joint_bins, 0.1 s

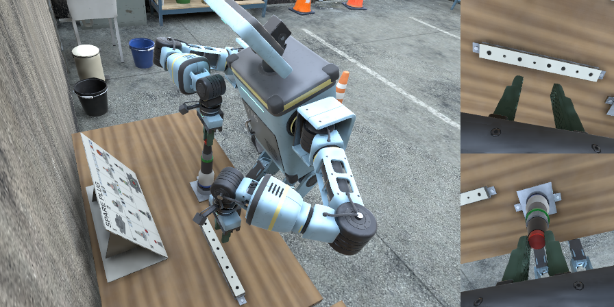R joints 126 7 -84 110 -75 93 -76, 335 41 267, 0 0 -100, -1 -100 0, 20. L joints 105 71 -80 121 89 -93 50, 413 344 171, 1 0 -100, 0 -100 0, 38. Torso joints 438. Base. Camera 669 788 954, -37 -64 -67, -90 43 8

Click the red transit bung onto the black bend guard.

128 128 128 128 127 128 128 71 128 128 128 128 128 128 128 89 128 128 128 128
